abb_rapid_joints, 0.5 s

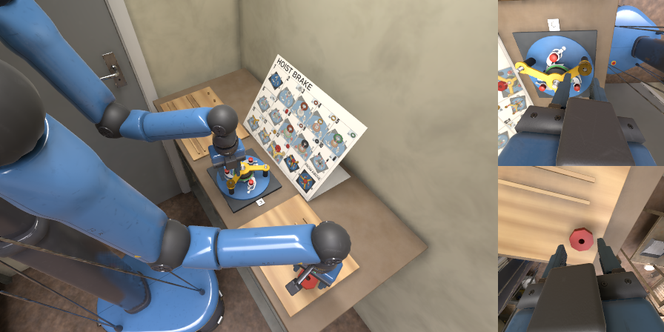R joints 32 10 91 0 -101 -54, 434 -435 65, 0 0 -100, 39 -92 0, 60. L joints -42 12 95 0 -107 -59, 398 -74 104, 0 0 -100, -98 20 0, 38. Torso joints 803. Base. Camera 210 -524 790, 30 52 -80, 86 -51 -1
T_ROB_R: MoveAbsJ [31.8,9.8,91.1,0.1,-101.0,-54.4], vmax, fine, tool0;
T_ROB_R: g_MoveTo 60.5;
T_ROB_L: MoveAbsJ [-42.2,12.5,94.5,0.0,-106.8,-59.5], vmax, fine, tool0;
T_ROB_L: g_MoveTo 38.0;
Set_torso [802.6];
Set_base [0.0,0.0,0.0];

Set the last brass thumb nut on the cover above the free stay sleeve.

T_ROB_L: MoveAbsJ [-25.0,9.9,98.2,0.3,-107.9,-57.0], vmax, fine, tool0;
Set_base [-0.2,0.0,0.0];
